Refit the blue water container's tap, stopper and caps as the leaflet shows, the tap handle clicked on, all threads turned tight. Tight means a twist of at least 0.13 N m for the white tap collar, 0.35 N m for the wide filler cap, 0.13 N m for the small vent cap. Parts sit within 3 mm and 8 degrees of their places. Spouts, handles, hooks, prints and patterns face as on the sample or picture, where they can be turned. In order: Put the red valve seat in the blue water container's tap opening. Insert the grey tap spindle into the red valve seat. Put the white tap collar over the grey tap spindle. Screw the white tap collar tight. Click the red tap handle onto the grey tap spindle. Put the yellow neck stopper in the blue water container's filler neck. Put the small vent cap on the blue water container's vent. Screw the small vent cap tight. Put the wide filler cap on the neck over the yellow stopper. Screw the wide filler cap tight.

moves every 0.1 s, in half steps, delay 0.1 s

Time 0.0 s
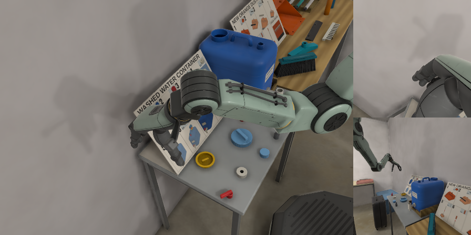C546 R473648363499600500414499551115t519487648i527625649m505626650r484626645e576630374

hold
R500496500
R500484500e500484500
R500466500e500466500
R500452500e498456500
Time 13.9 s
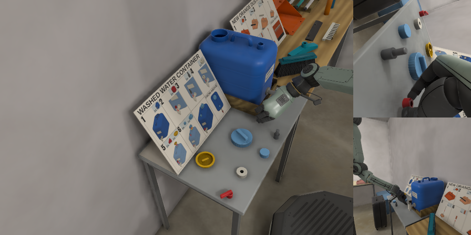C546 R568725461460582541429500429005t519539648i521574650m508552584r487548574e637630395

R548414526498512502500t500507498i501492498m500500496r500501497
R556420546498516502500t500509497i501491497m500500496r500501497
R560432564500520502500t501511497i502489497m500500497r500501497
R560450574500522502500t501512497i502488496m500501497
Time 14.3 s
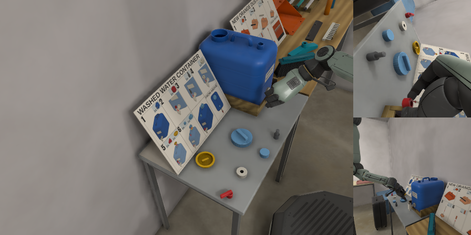C546 R580705468463582543422498437004t520539648i521574650m508552579r487549570e639630387

R557468579500522502500t501513497i502486496r500501498
R543496566500518502500m500502498r500502499
R529522547500512500500
R515530526t502513496
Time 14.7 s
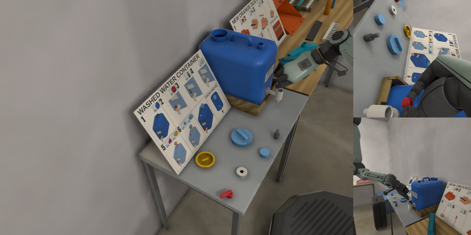C546 R590700482467582547415496448005t520540648i521574650m508553576r487551568e638630392

R504524509
R500514500500502498500t501511497i501489497
Rt501506498i501493498r500500499
Rt501504499i501494498
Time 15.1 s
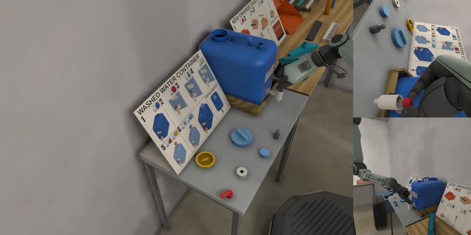C546 R592705485469582548413497450005t520540648i521574650m508554575r487552568e638630395

Ri501494498m500500501r500500501
Rt500505499
R496508499500500498500i501495499m500499501
R494514499501500496500
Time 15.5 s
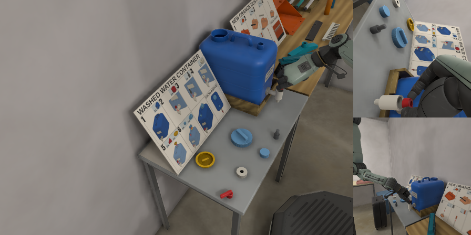C546 R592706485470582548413497450006t520538649i521574650m508554576r487552568e638630395

R496514499501500496500
R500512502t500506498i500493498
hold
hold
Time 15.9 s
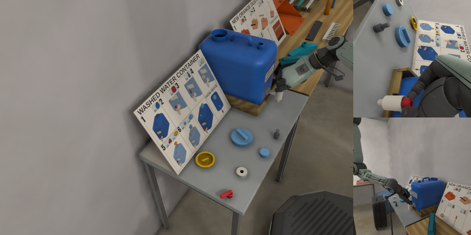C546 R591708485471582549413499450006t520539648i521575650m508553576r487552568e638630396

R500500498
hold
hold
hold
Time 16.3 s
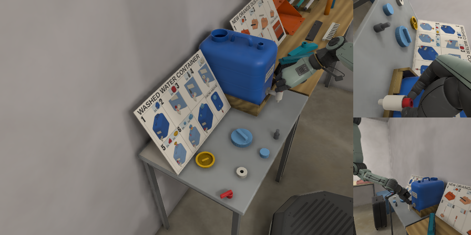C546 R591709485471582549413499450006t520539648i521574650m508553576r487552568e638630396

Rt500503499i500497499
Rt500499500i500499500
Ri500501500
hold
Rt500499500i500501500
Ri500501500
Rt500495500i499504500
Rt500496500m500500501
Rm500499506r500498505
Rt500498500i500502500m500499505r500499506
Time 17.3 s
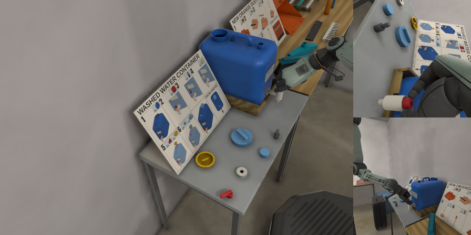C546 R591709485471582549413499450013t519534648i520579650m508553577r487552568e638630396

Ri500501500m500497506r500499506
Rm500500507r500499506
R500496500r500498505
R500488500m499502504
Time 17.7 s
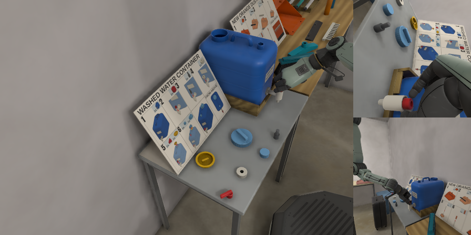C546 R591709485471582549413499450014t519532648i520581650m508551585r487550576e638630396

R500480500m499501502
R500478500m500500502r500500501
R505484503
R515494507
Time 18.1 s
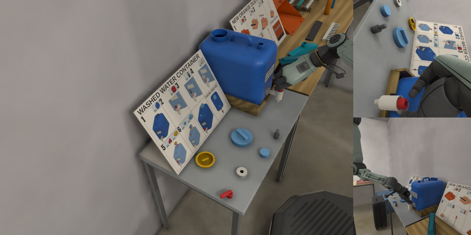C546 R591705485471582549413499450015t519532648i520581650m508552589r487548579e638630394

R522498511
R522500513
R516500510
R507500504
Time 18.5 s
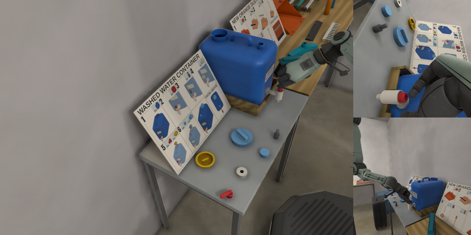C546 R595704487471582549413499450015t519532648i520581650m508552590r487549580e638630396

R502500500
hold
hold
R500502502
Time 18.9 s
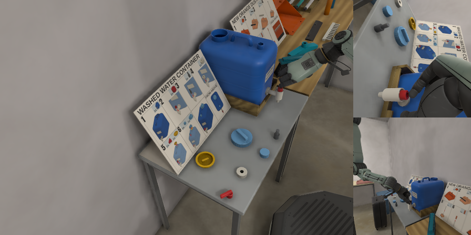C546 R596704488471582549413499450015t519532648i520581650m508552590r487549580e638630397

R500506502
R500508502
R500510500
R500514500
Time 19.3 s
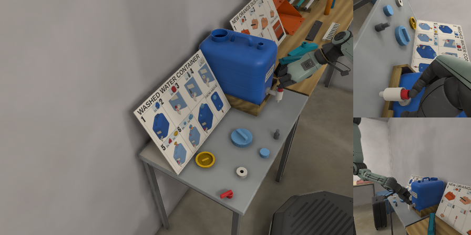C546 R596705488471582549413499450015t519532648i520581650m508552590r487549580e638630397

R500516500
R500516500
R500518500
R500516500
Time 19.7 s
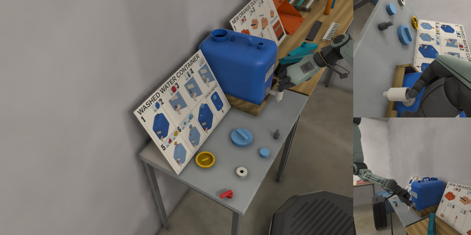C546 R596709488471583549413499450015t519532648i520581650m508552590r487549580e638630398

R500512500
hold
R500502498
hold
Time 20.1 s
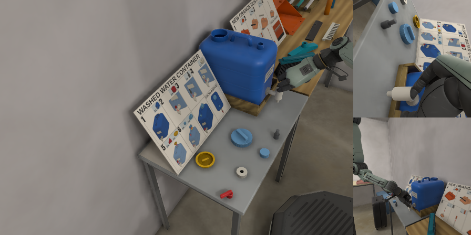C546 R596711488471582549413499450015t519532648i520581650m508552590r487549580e638630400

hold
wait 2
R500502500
R500506500
R500508500
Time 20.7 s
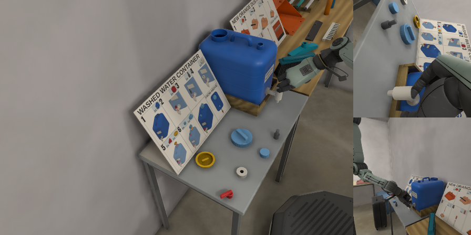C546 R596711488471582549413499450015t519532648i520581650m508552590r487549580e638630399

R500508500
hold
hold
R500492500
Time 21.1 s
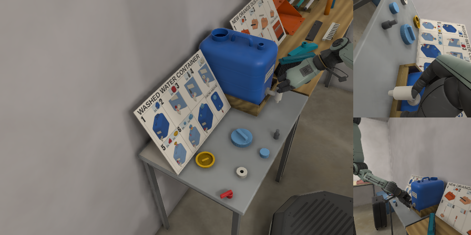C546 R596712488471582549413499450015t519532648i520581650m508552590r487549580e638630400

R498476500
R497450495500498498500
R497428487498492498500
R488424461496480497500
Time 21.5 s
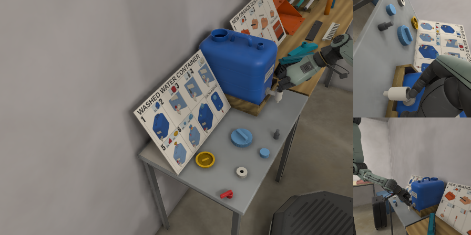C546 R596706487471583548414499450015t519532648i520581650m508552590r487549580e638630397

R477434432495468497500
R471466412493458494500
R467498403493452494500
R465522401493452494500
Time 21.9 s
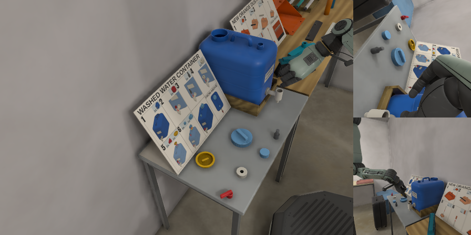C546 R592693474465585539427500432015t519532648i520581650m508552590r487549580e638630391

R465538401493452492500
R467550403493452492500
R470558410493456492500
R474562427495464493500
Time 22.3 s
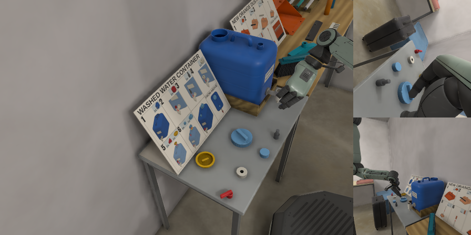C546 R584701451459589521455501411015t519532648i520581650m508552590r487549580e640630388

R482562447497474495500
R490550471498486500500
R496534491
R500516498500498500500
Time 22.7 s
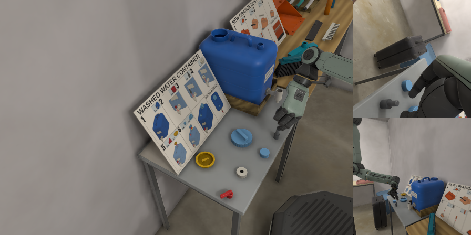C546 R580715439459591511474500403015t519532648i520581650m508552590r487549580e639630391

hold
R500500500
hold
R500502500
R500510500
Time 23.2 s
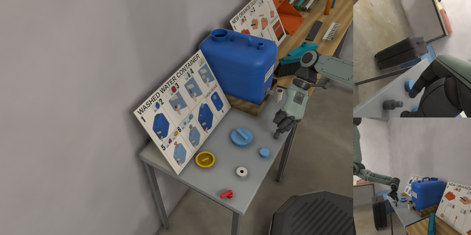C546 R580716439459591511475500403015t519532648i520581650m508552590r487549580e639630391

R498520500
R498526500498502500500
R498526500i500498500
R500524498500500500500t500503501i500494500
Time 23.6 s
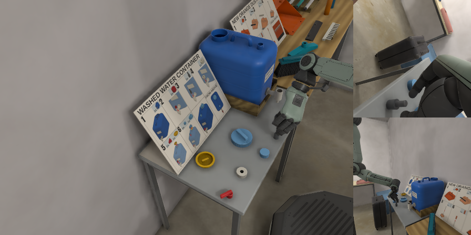C546 R579721439459591510474499404015t519532648i520581650m508552590r487549580e638630394

R502520498
R502510500t500504500i501494500
Rt500505500i501494500
R500500500t500505500i501494500
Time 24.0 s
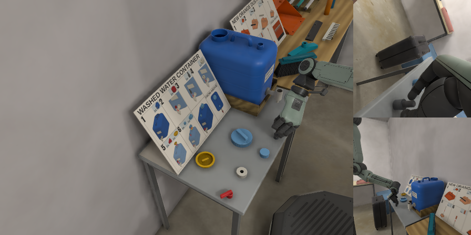C546 R580724439459591511474499403009t519535649i521575650m508552590r487549580e637630395

Rt500505500i500494500
Rt500505500i500494500
Rt500505500i501494500
Rt501504498i501495498
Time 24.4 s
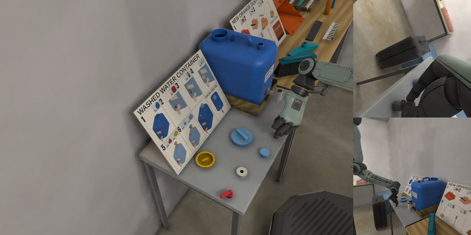C546 R580724439459591511474500403001t519540649i521569651m508552590r487549580e637630394

Rt501510497i502490496m500500497r500500497
R500500500t502515495i503485494m500499496r500500496
R498490500t502516495
R500476502t502516495i502484494m500500496r500500497
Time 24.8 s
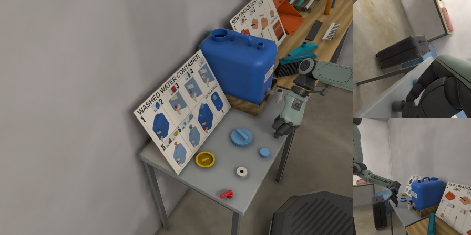C546 R580724439459591511474500403000t519541649i522567650m508552587r487549577e638630394

R501454504500502500500m500500496r500500497
R504436511500508500500m500500496r500500497
R510424529498520502500m500500496r500501497
R516418548498530502500m500500496r500501497
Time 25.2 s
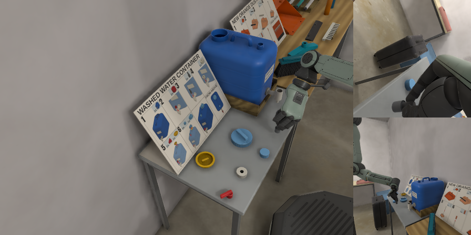C546 R580714440460591512471500404000t519542648i522567650m508552582r487549573e639630390

R520426561498538502500
R522438570498546502500m500501497r500501497
R523452576498548502500
R521462576499548504500
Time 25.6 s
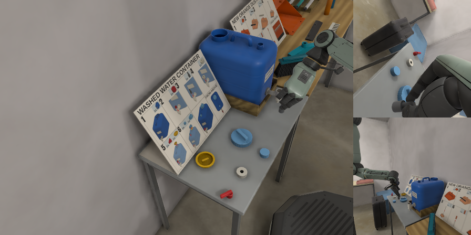C546 R584698453463591521446498416000t519542648i522567650m508552578r487550570e640630388

R521470576500548502500t503516495m500501499r500501498
R519478577500548502500
R514490579500548502500
R511502576500546500500
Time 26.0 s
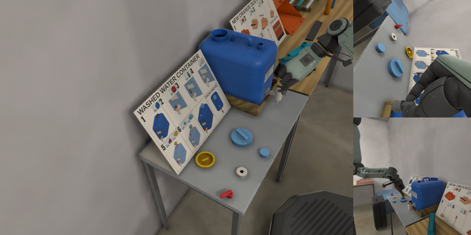C546 R589691470471590532420495441000t519542648i522567650m508554576r487551567e639630390

R504520560500534500500
R499534543500522500500
R497536522502512498500
R499528506502504498500
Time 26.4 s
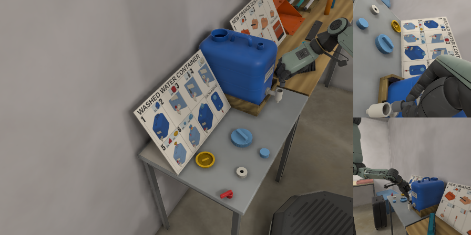C546 R591695484480591537407494464000t519542648i522567650m508554576r487551567e638630394

R500514498
R500504498
hold
hold
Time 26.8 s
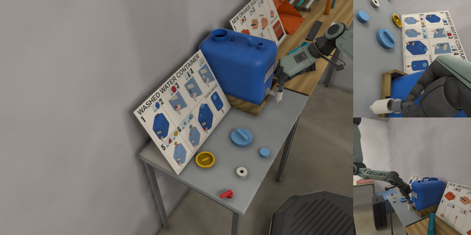C546 R591699485481591538406495466000t519542648i522567650m508554576r487551567e638630394

R498506498501500504500
R497514495502500509500
R496516497
R498514500
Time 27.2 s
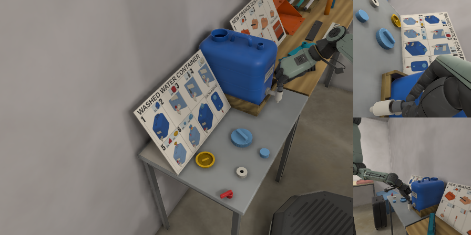C546 R590701484478589539406492466000t519542648i522567650m508554576r487551567e638630394

R500512500
R500512500
R500508500
hold
